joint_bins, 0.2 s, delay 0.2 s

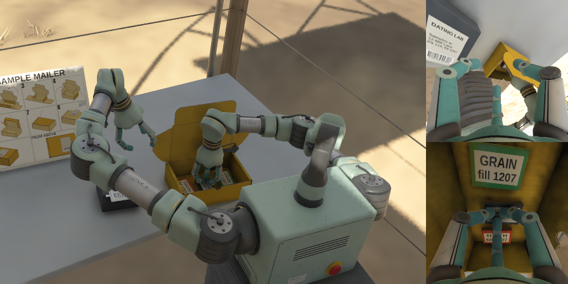R joints 79 11 -85 84 -137 111 65, 518 -1 30, 1 0 -100, -87 48 -1, 10, tips 0 -13 144, 11 7 144, -11 7 145. L joints 98 40 -89 72 -97 105 -26, 577 211 199, -5 -41 -91, 90 -41 14, 65, tips 0 40 146, 35 -21 146, -35 -20 147. Torso joints 308. Base. Camera -704 685 1291, 69 -39 -62, -40 -91 12

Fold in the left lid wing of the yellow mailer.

128 128 128 128 128 128 128 53 128 127 128 128 128 128 127 128 128 120 102 119 80 132 144 73 117 128 128 128 128 128 128 128 128 128 128 128 128 128
